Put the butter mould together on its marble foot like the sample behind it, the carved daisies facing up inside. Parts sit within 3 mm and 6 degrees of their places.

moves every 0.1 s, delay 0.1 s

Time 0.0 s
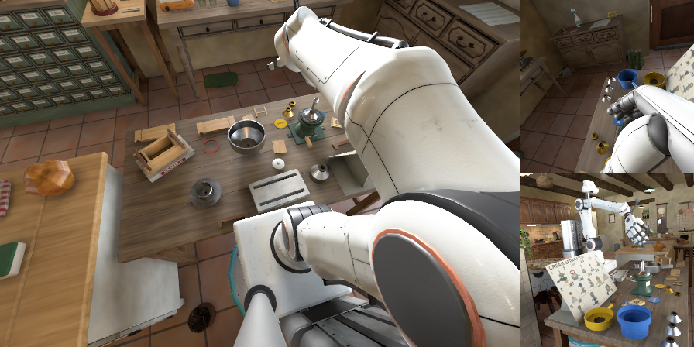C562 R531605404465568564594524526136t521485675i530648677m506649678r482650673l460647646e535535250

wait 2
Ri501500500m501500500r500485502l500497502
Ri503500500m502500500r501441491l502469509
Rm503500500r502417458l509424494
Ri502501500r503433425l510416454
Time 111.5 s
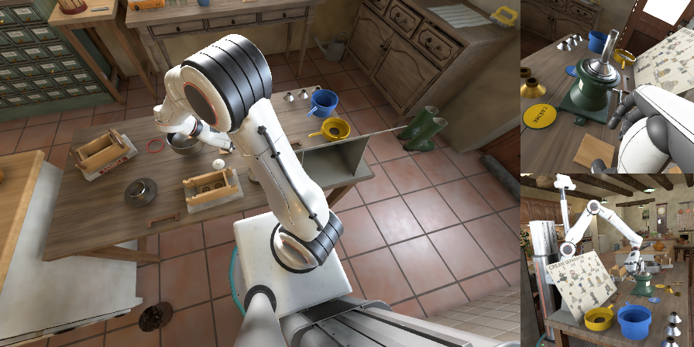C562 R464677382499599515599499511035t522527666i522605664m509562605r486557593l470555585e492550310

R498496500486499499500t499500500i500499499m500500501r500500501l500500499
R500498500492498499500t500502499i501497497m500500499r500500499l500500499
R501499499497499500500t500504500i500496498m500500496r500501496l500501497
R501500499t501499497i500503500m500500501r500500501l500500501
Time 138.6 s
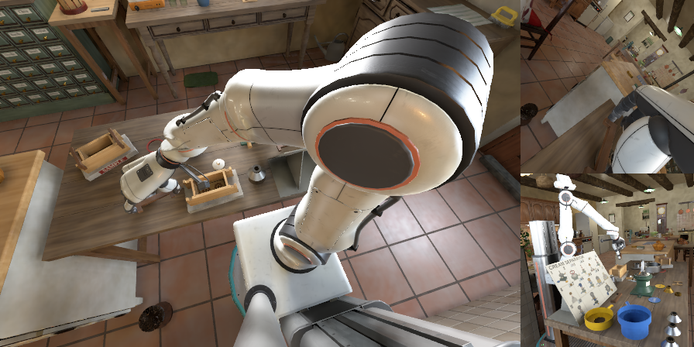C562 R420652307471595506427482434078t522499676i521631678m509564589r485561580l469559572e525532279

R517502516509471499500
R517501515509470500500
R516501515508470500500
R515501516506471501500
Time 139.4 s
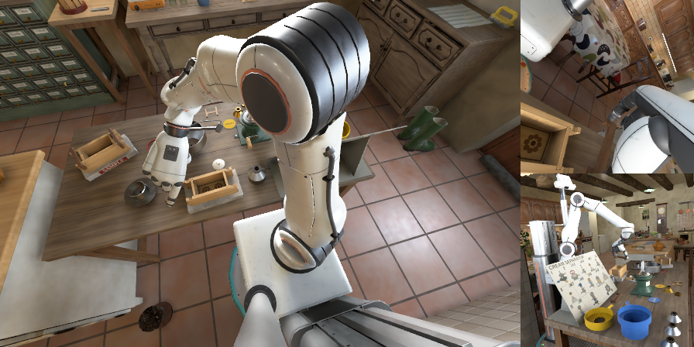C562 R433653319461591489509492401078t522499676i521631678m509564589r485561579l469559572e510538297

R511513514494478504500
R508509509495486503500
R505504504498493502500
hold
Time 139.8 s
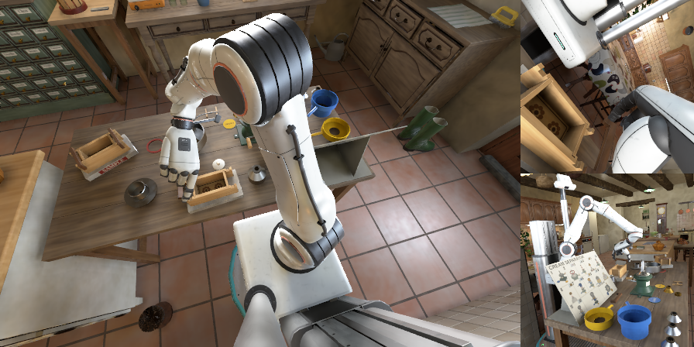C562 R436657323459587473532486406078t522499676i521631678m509564589r485561579l469559572e503543307

hold
R501500499500500499500
hold
hold
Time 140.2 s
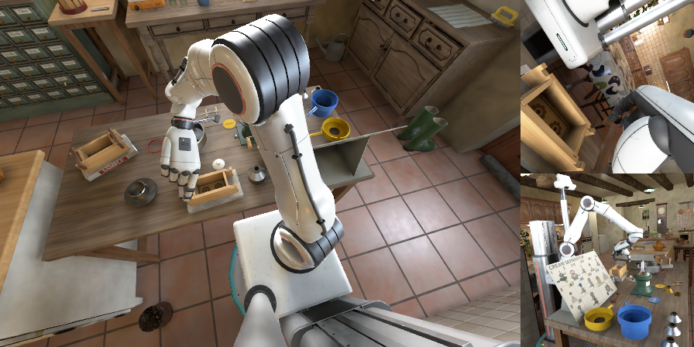C562 R436657323460588473532486406078t522499676i521631678m509564589r485561579l469559572e502544307

hold
hold
hold
R501499499
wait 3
R502506500
R502512499500499501500
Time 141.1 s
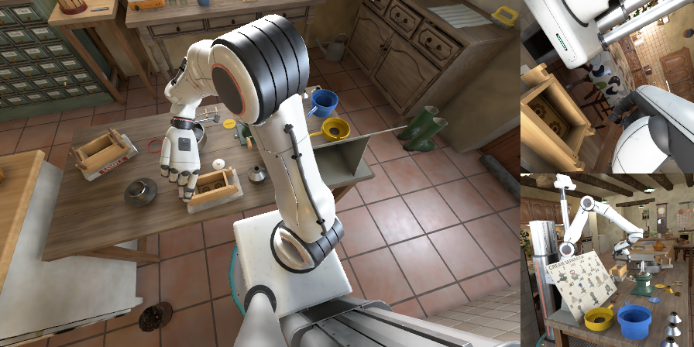C562 R436658323460588473532486406078t522499676i521631678m509564589r485561579l469559572e502544307

R502513499
R501509499
R502504498
R502501496
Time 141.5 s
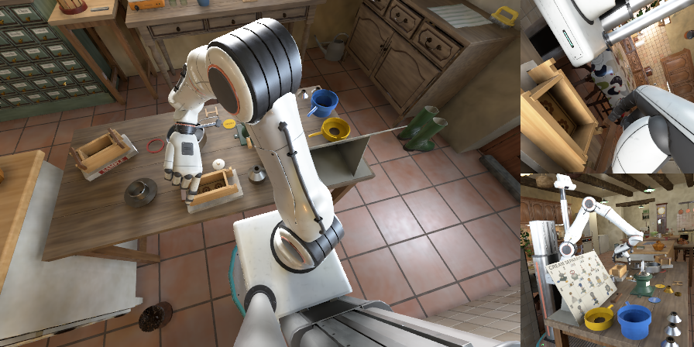C562 R436663322460587473533486407078t522499676i521631678m509564589r485561579l469559572e501545309

R502501496504501501500
R502502496507501502500
R503502497507500503500
R503502498505499502500
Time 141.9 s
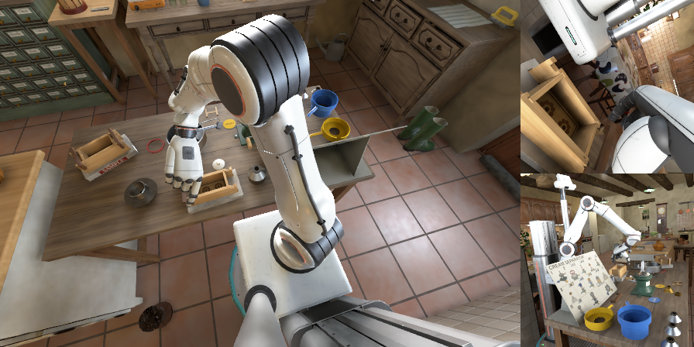C562 R436664321457588480533494406078t522499676i521631678m509564589r485561579l469559572e503542305

R503503500
R503504501
R503505501
R503505500501500500500
